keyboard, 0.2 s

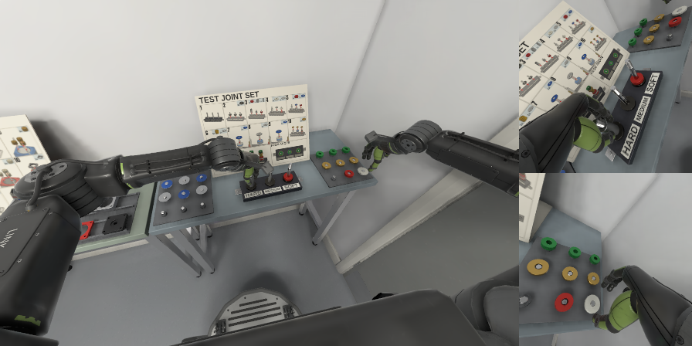R 416 465 469, 1 100 -1, 18 0 98, 50, tips 15 14 124, 24 79 125, 6 80 125, -10 40 66, -22 39 59. L -30 465 390, 1 100 0, -36 0 -93, 15, tips 15 -31 124, 25 -59 126, 6 -63 125, -10 -43 56, -22 -41 51. Base. Head -10 48. Camera 1333, 0 75 67, 100 0 0

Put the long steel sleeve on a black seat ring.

R> x1 L> f1 x15 thumb 0 3 1 index 1 -2 0 middle 0 -2 1
